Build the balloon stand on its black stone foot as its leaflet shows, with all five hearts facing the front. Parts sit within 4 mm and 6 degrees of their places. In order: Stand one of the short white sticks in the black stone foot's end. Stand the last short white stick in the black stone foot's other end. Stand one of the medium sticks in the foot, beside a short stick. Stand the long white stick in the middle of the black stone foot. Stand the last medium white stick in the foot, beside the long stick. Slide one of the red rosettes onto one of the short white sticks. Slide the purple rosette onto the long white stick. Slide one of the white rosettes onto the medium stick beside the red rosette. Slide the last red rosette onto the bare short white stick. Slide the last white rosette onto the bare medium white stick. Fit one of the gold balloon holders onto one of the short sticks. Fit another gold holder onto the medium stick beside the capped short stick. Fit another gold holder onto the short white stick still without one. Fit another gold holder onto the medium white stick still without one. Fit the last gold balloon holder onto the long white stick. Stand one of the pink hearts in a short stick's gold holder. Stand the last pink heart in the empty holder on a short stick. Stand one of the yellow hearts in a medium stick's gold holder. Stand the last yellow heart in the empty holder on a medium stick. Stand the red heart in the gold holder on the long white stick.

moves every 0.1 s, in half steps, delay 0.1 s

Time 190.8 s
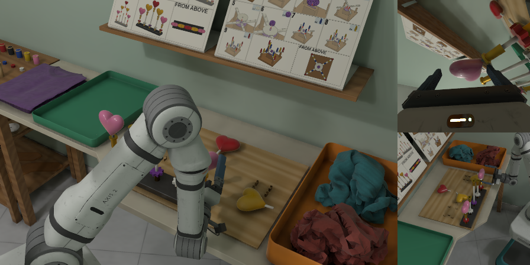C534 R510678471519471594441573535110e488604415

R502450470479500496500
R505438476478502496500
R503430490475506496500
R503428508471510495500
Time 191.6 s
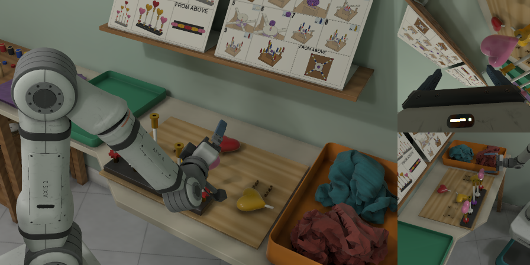C534 R510653472531505595449585512110e438580400

R485484571470522494500
R484500572469520495500
R483514574468518497500
R483524574467516499500
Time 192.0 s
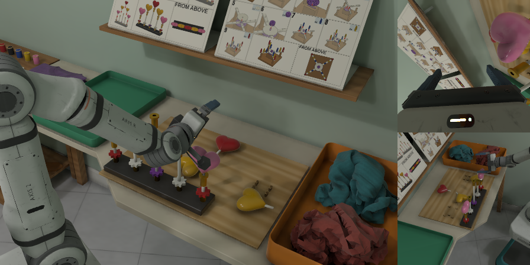C534 R507650487545523586454589500110e421579394

R487532572463512502500
R487536567462506504500
R490538560463500506500
R495540554464498509500
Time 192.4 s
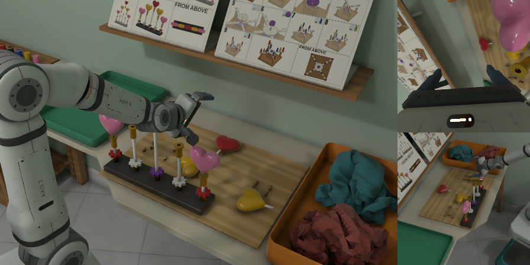C534 R504657501551545573452586481110e425579397

R499540547465494512500
R497540541466492514500
R500542536468490515500
R499546533470488516500
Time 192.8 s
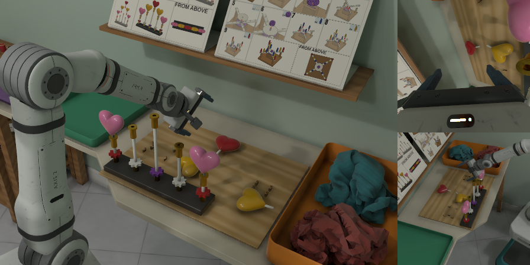C534 R504665511543567561446573458110e432580407

R499548529472486520500
R498546521474486521500
R498548517476484521500
R497550514478482522500
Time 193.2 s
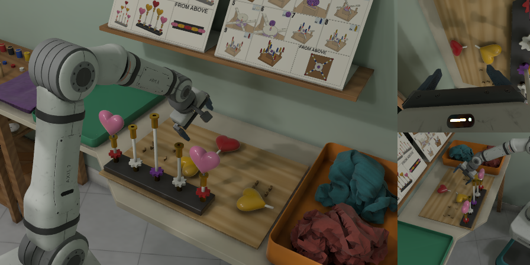C534 R504676517527583549442554439110e440583419

R495552511479482525500
R493554505480482526500
R491556500482482527500
R490556497484482528500
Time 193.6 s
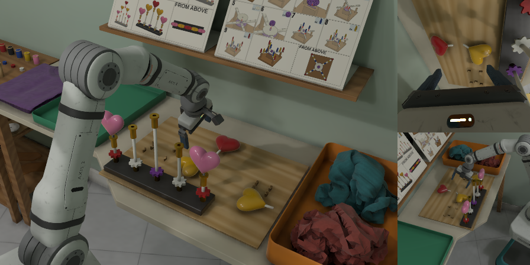C534 R503687519504593537444533424110e449588430

R487558494484482528500
R487560491485480526500
R487560491486482524500
R489558490487484522500
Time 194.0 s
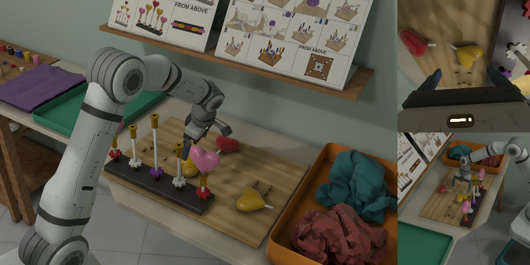C534 R500700517481595525450513414110e459596440

R491554491489488517500
R492548494494492513500
R494530495496496507500
hold
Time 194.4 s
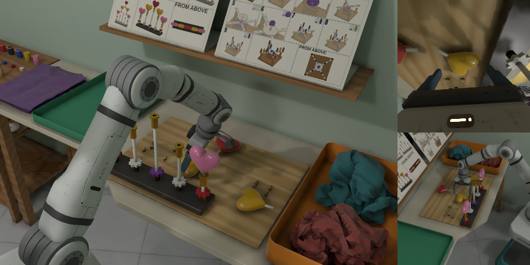C534 R498711515468593516457501410110e466603447

hold
hold
R500516500500500500483
R500530500
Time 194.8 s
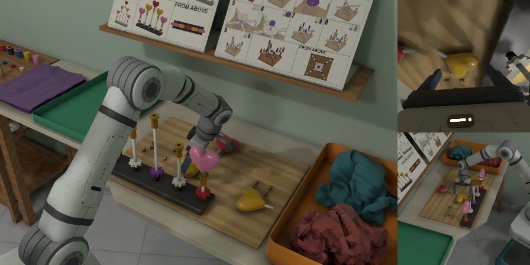C534 R498712515468593516457501410110e467604448

R499536502
R500532500
R500524500
R500514500
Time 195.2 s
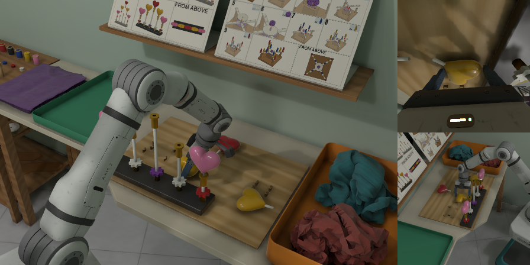C534 R498719515468593516457500410093e469607450

R500506500
hold
hold
R500500500500500500460
R498500499500500500460
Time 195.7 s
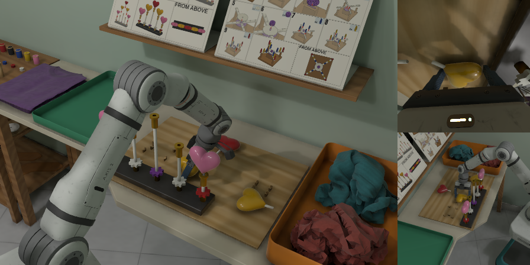C534 R498720515468593516457500410093e470608451

R498500499500500500460
R500498500500500500460
R500500500500500500490
R500500500500500500490
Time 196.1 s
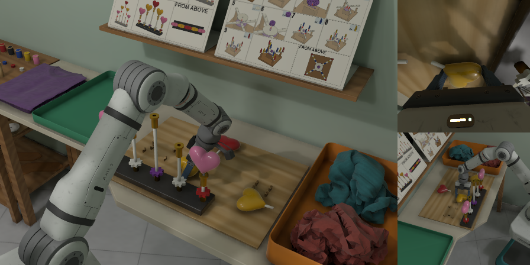C534 R498720515468593516457501410082e469608451

R500500500500500500490
hold
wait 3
R498474499499498497500
R499450497496494496500
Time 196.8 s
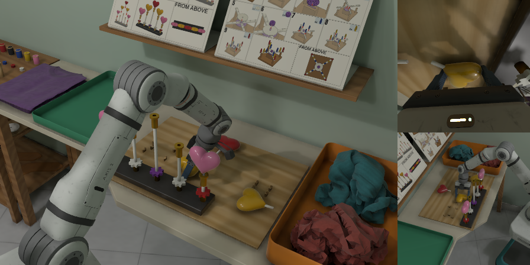C534 R498720516468593516457500410082e470608451

R498444495491486491500
R496452494488480487500
R496456494486476484500
R496456491482472482500
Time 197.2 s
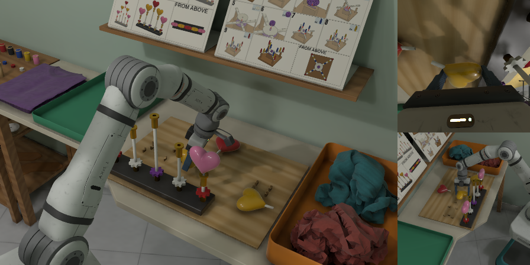C534 R498710515473596508465498406082e465604449

R497460492480472481500
R497464492480472481500
R497464492482472482500
R496464494482472482500
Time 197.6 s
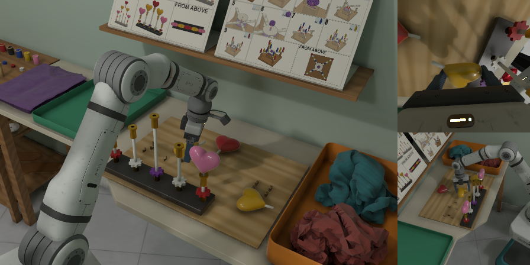C534 R497701513486599491484488402082e459601449

R496464494480472481500
R496466494480472481500
R496466494480472481500
R496464496482472482500
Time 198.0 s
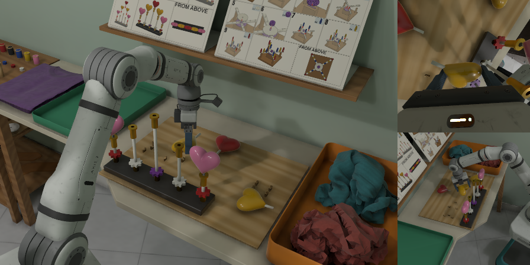C534 R496694511503597476502476403082e453600451

R496464496482472482500
R497466496480472481500
R497466496480472481500
R495464497480472481500
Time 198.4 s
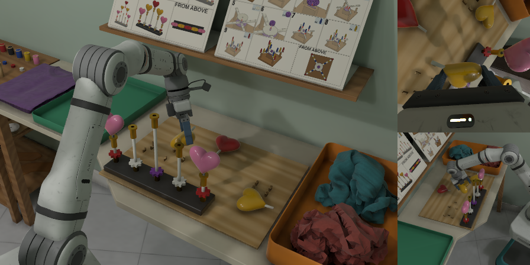C534 R496687511520592467516463408082e448599452

R495464497481474479500
R496466500481474479500
R494466499480474481500
R494464499480472481500
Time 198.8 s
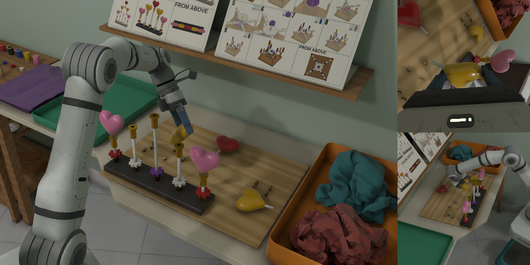C534 R495679510542581459528446421082e442598452

R492464498480472481500
R491466500480474481500
R491466500480474481500
R491466500480474481500
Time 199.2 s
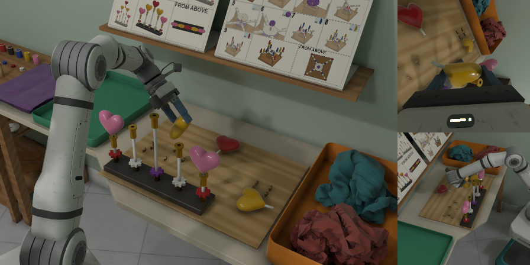C534 R493671510561568459534431436082e437596451

R490466502480474481500
R487466503479474480500
R487466503479474479500
R487468503481474479500
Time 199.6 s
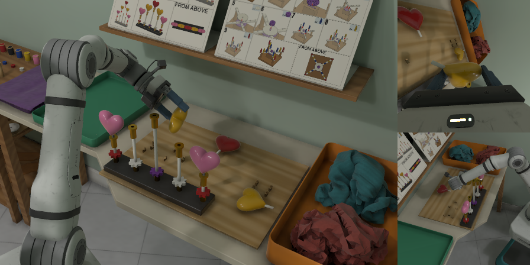C534 R491664511577552463534418454082e432594449

R486468502480474481500
R486468502480474481500
R483470503480474481500
R482472504479474480500
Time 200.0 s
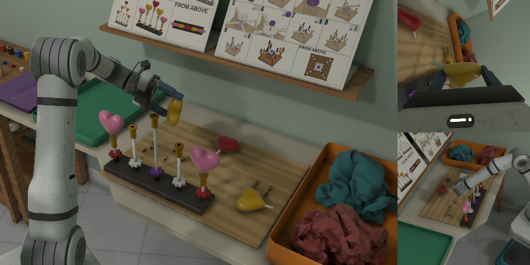C534 R488657511590535473528408473082e428592445

R479472505479474479500
R480474504481474479500
R480474504480474481500
R478476504479474480500
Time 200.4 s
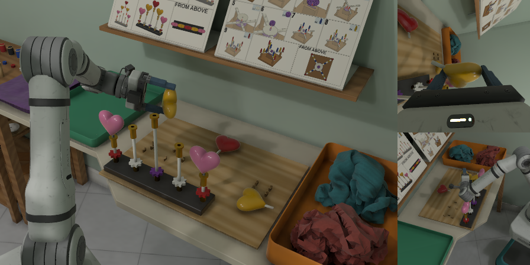C534 R483651512598518488517402492082e425590441

R475480505479476479500
R473482504481476479500
R471486504480474481500
R470488503479474480500
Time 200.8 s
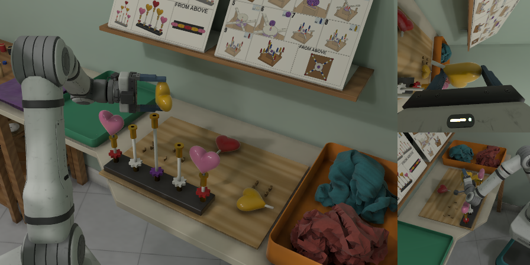C534 R478647513600502504502400509082e423588437

R468492502479476479500
R468496502481476479500
R465498503479476479500
R464498500479476479500
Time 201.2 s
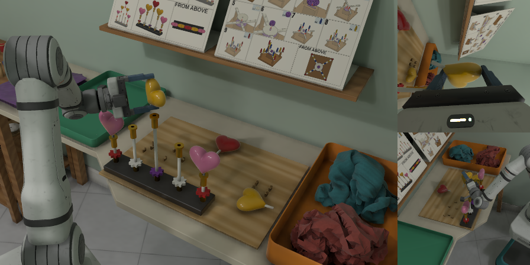C534 R471645514597490523484404523082e421586433

R462502499479476479500
R462506499479474479500
R462510501479474479500
R460512500481476479500
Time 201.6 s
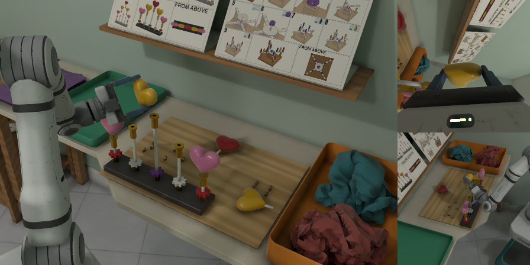C534 R463645514588480543464412532082e420585430

R462514499482478482500
R467518499484480483500
R474526498487484487500
R480532499489488490500
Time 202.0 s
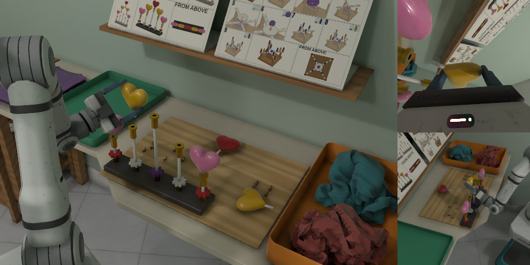C534 R455649514576475560447423536082e419585429

R489522499494494495500
hold
hold
R500500500500500500500
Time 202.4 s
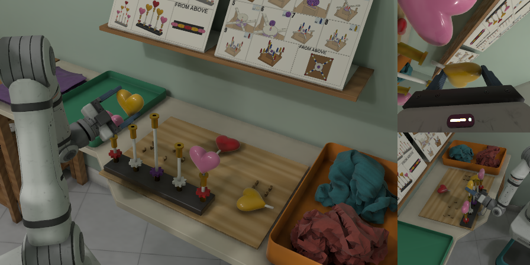C534 R452653514572475565441428537082e418586432

hold
R502504501
R503508499501500503500
R502512501
R500510500
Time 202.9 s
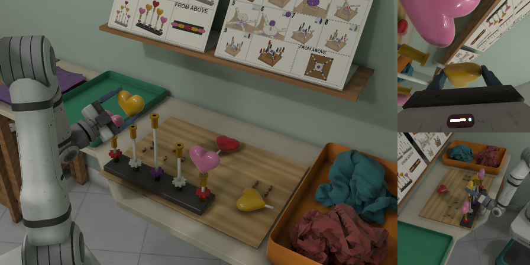C534 R453654514572475565442427536082e418586433

R500510500
R501512498
R500512500
R500510500
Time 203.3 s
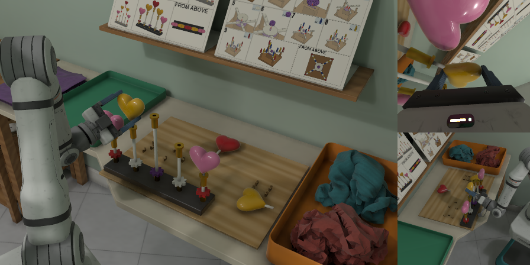C534 R453657514572475565442427536082e417587435

R500510500
R500512500
R500512500
R500512500
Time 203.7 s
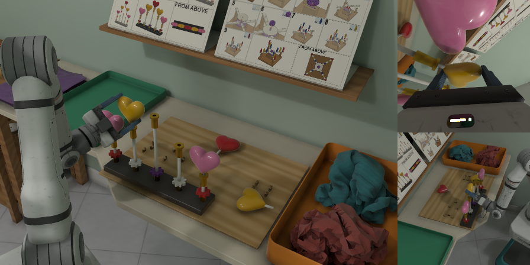C534 R453659514572475565442427536082e417589438

R500508500
R500504500
hold
hold
hold
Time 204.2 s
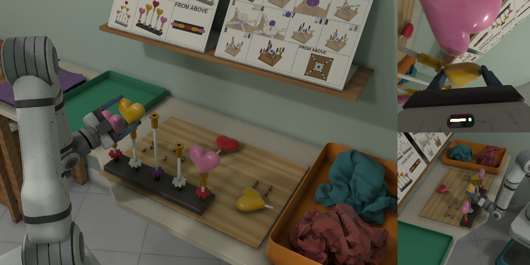C534 R453661514572475565442427536082e417590440

R500500500500502500528
hold
hold
hold
hold
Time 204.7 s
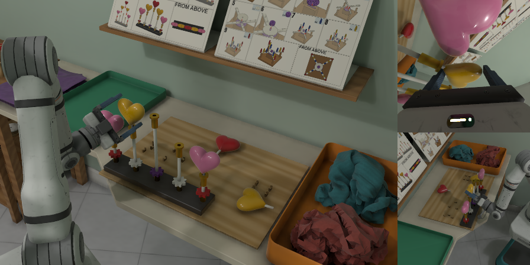C534 R453661514572475564442427537097e416590440

hold
hold
hold
hold
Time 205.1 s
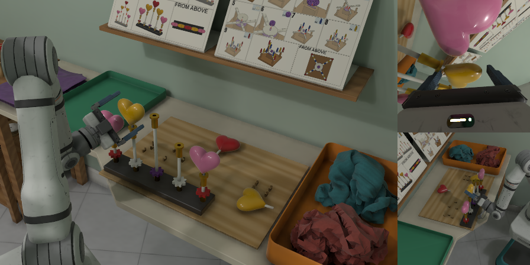C534 R453661514572475564442427537110e416590440

hold
R487504482502500501500
R476506463505504503500
R488498453513508504500
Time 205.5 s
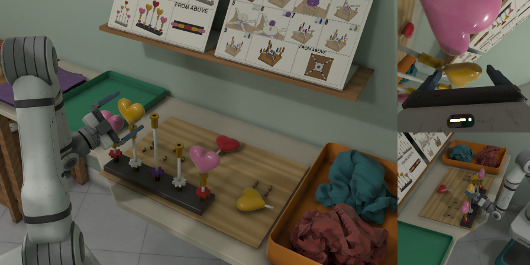C534 R452661512572475564442427536110e416590440

R508490453521514506500
R525484454527518509500
R530482453530520511500
R537480454531520509500
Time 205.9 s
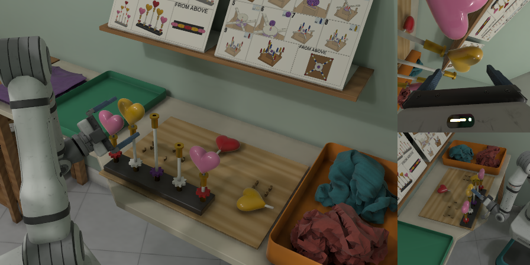C534 R452660502579470554449420531110e413590440

R539480454531520509500
R540480455531520509500
R542480456531520509500
R542480456531520509500
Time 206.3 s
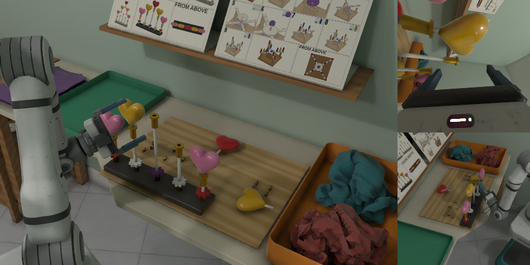C534 R460656492588466534459411517110e416589439

R542482456530520511500
R544482457531520509500
R543482459531520509500
R543484459531520509500
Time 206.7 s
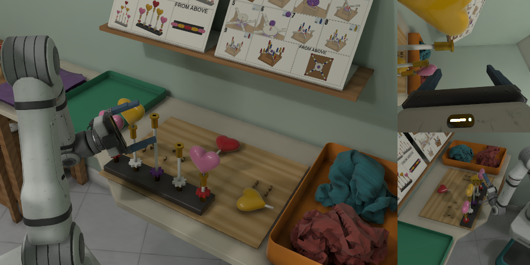C534 R469652483593467514467406501110e419587435

R543486459531520509500
R542488461530520508500
R541488462530520508500
R541488462531520509500
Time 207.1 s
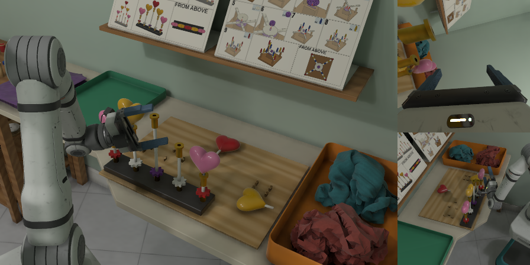C534 R479649475596473493472405484110e424585430

R543490463532520507500
R542492465530520506500
R540492469530520508500
R540494469530520506500
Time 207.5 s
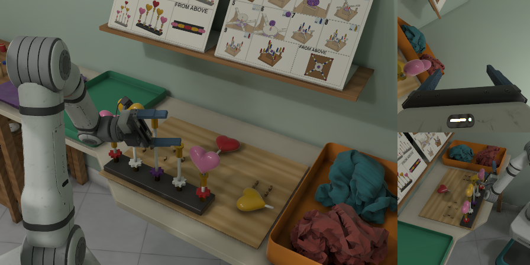C534 R488646467595482473473410467110e427584425

R541496471532520507500
R541498476530520506500
R538498477530520506500
R539502479530520506500
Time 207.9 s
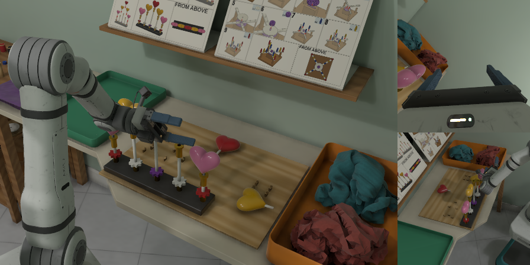C534 R497645460590495457471418451110e430583422

R539504484530520506500
R542508488530522506500
R542510492530522504500
R543514495530522504500
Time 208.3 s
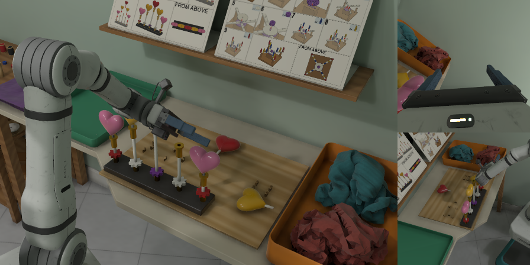C534 R506646457582510444466429438110e433583421

R545520500530522504500
R547526505528524503500
R551532510528524503500
R551534514529524501500
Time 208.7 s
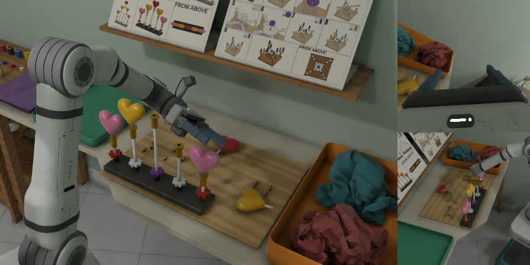C534 R515650456571525434456443431110e439585426

R553536515528524498500
R551538519527526500500
R552542522527526500500
R551544523528526498500
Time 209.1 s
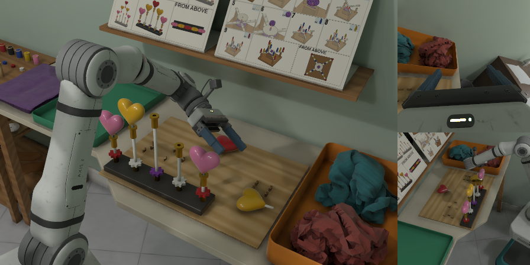C534 R527658460558539429443457430110e448589434

R549546522526526497500
R546550523525526499500
R545552522526524497500
R538556522526526497500
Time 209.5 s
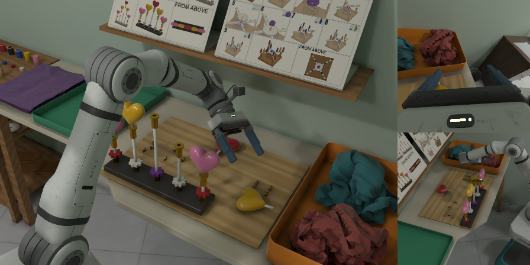C534 R537668465544553427429471436110e459597442

R530560520526526497500
R524566519526526497500
R516572517527526496500
R506578514527526496500
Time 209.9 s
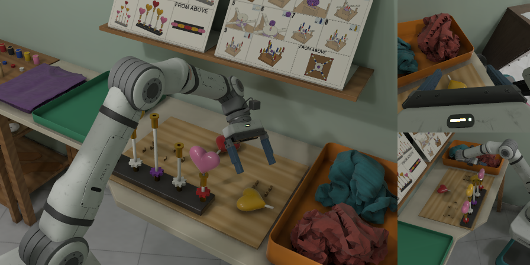C534 R544681469531566431417484447110e469604446

R500582513525526495500
R495580511524526496500
R491578509521522497500
R492572507517516497500
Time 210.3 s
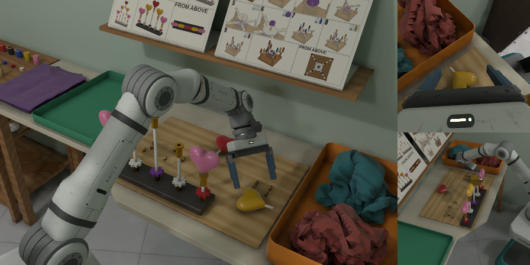C534 R545699472521577440408496462110e475610449

R493560505513512497500
R495534502
R498512499
hold
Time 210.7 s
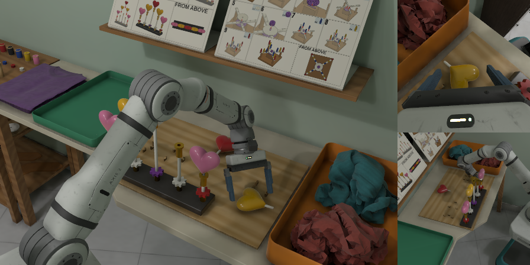C534 R544711473517582445404500471110e478613450

R500498500
hold
hold
hold
R500498500
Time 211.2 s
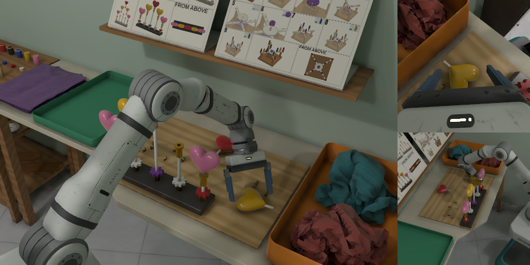C534 R544711473517582445404500470110e478613450

hold
hold
hold
R500514500500500500483
R500530500
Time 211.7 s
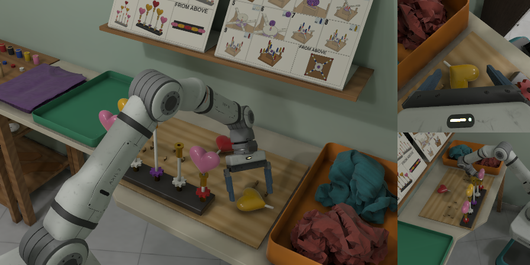C534 R544711473517582445404500470110e477613450

R500536500
R498532499
R498524499
R499516502
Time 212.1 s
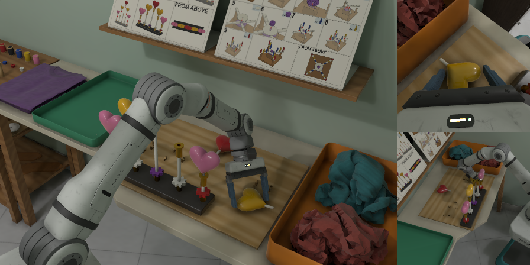C534 R544718473517582445404500471093e479616452

hold
R500502500
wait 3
R498500499500500500460
R498500499500500500460
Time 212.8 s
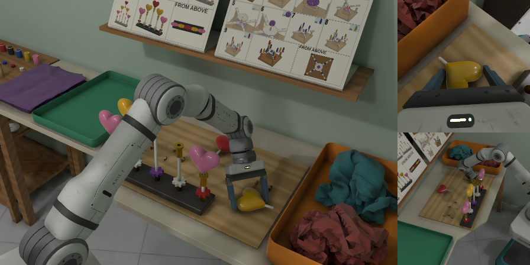C534 R544720473517582445404500470093e480617453

R500498500500500500460
R500498500500500500460
R500500500500500500490
R500500500500500500490
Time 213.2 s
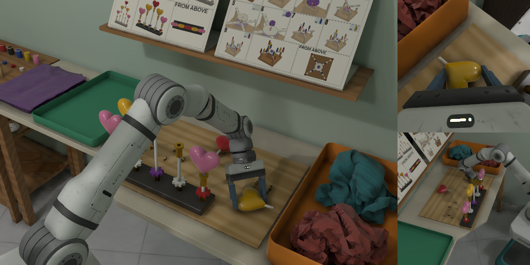C534 R543720473517582445404500470082e480617452

R500500500500500500490
R500500500500500500490
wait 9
R499476502502502501500
R496452504506504501500
R490442511514510503500
